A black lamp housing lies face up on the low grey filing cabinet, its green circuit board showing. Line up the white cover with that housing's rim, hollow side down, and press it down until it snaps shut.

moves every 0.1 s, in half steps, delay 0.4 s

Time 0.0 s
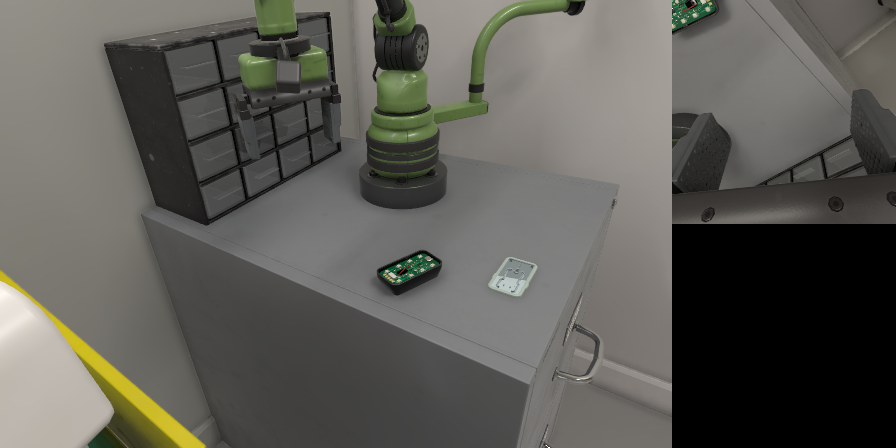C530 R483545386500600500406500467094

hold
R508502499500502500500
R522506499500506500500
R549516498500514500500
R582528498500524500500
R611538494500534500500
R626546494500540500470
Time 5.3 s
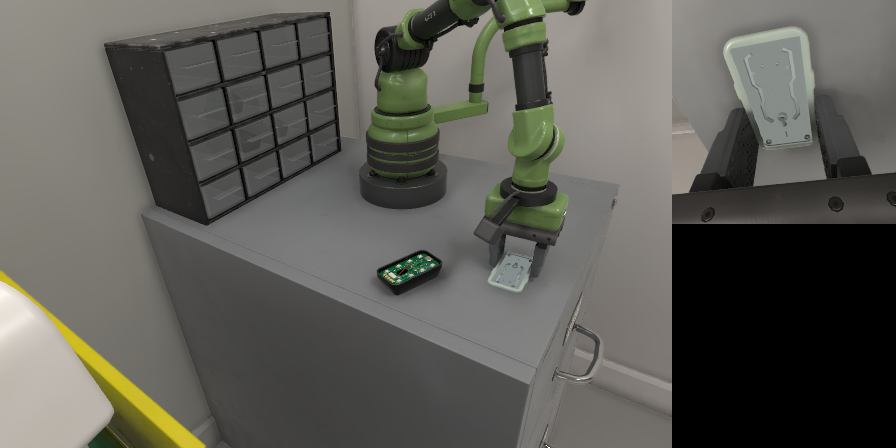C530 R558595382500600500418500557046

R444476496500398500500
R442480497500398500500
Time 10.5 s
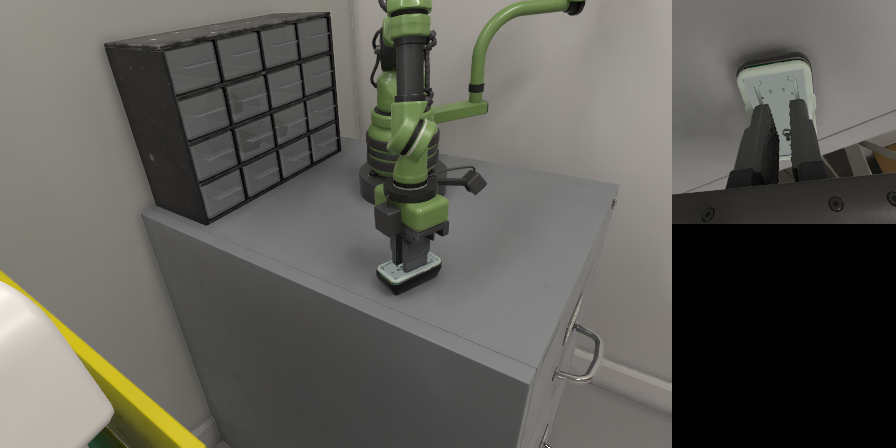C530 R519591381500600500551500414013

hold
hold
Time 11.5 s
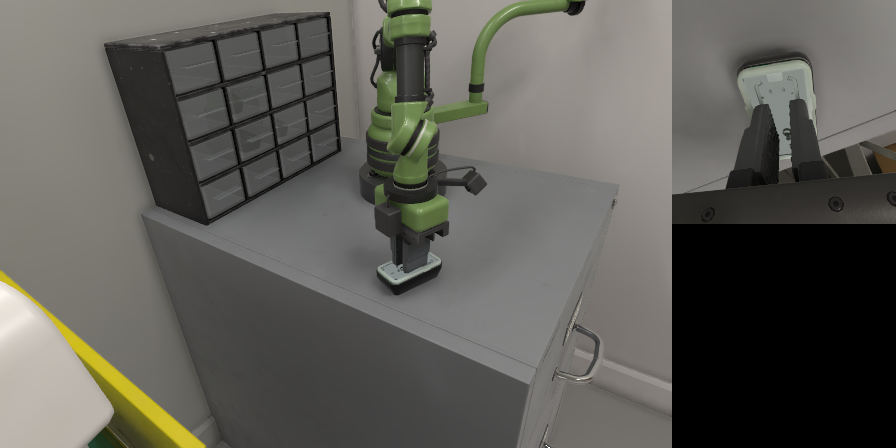C530 R519591381500600500551500414013

R477470488
hold
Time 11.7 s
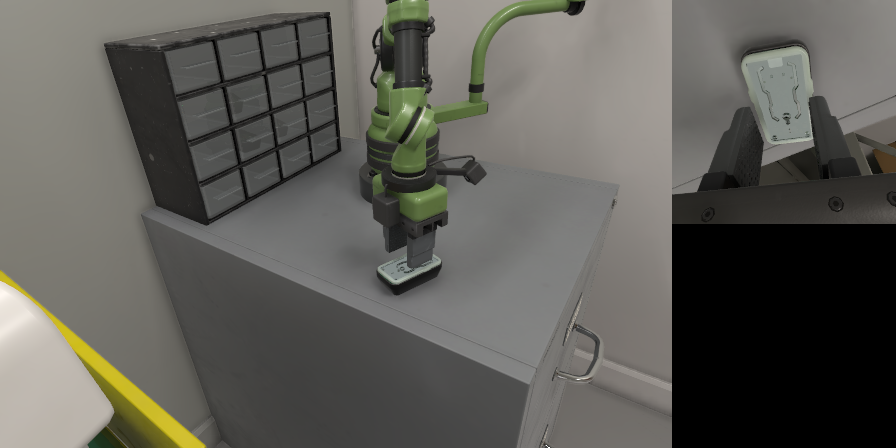C530 R518585381500600500551500414049

hold
hold
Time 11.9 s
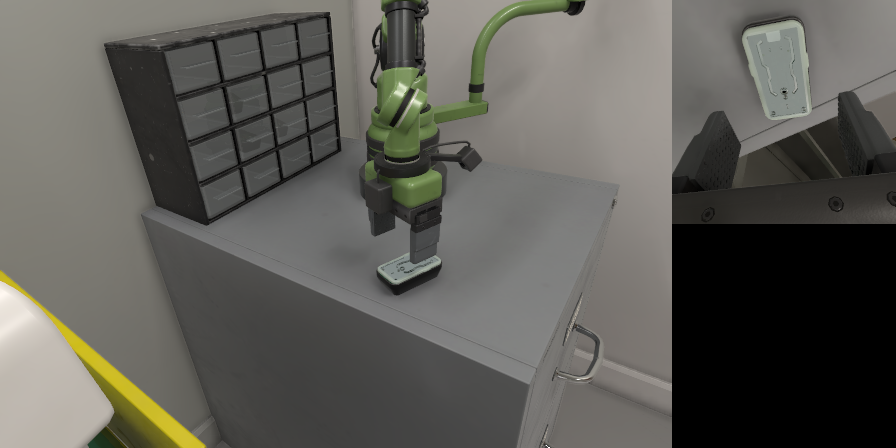C530 R516581380500600500551500414076

hold
hold
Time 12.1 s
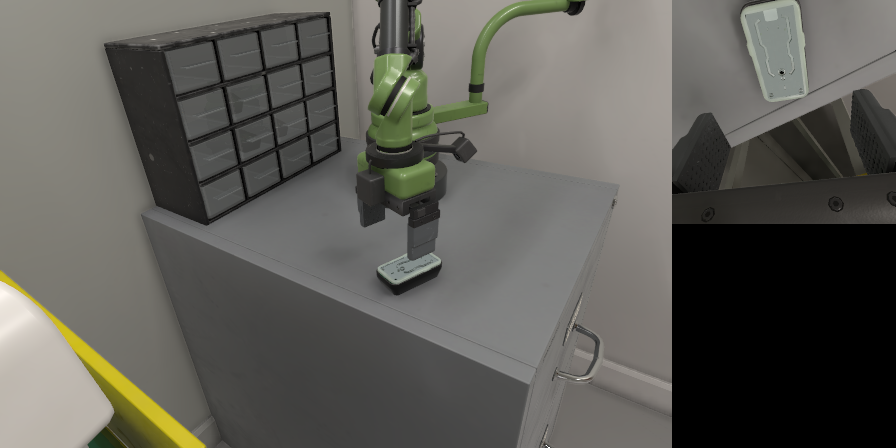C530 R513576378500600500551500414094

hold
hold
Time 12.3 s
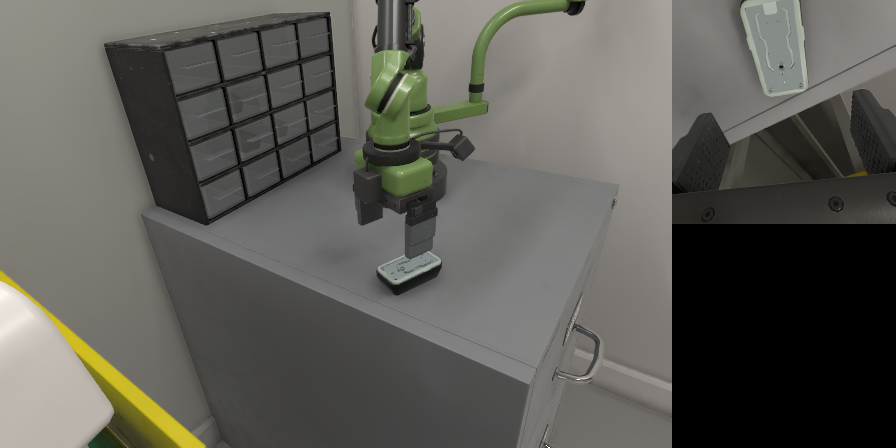C530 R513576378500600500551500414094

hold
hold
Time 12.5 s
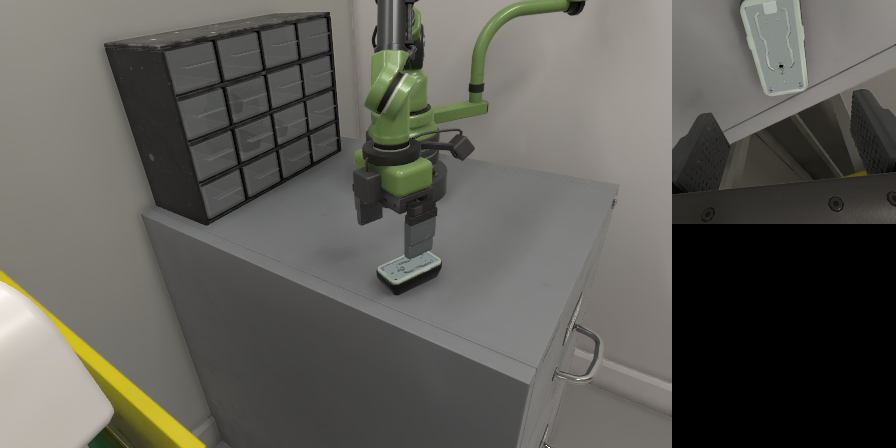C530 R513576378500600500551500414094

hold
hold
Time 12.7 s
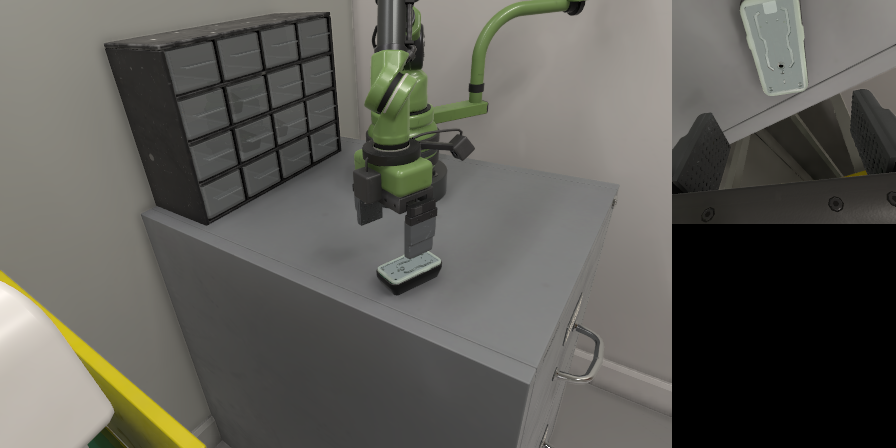C530 R513576377500600500551500414094

hold
hold
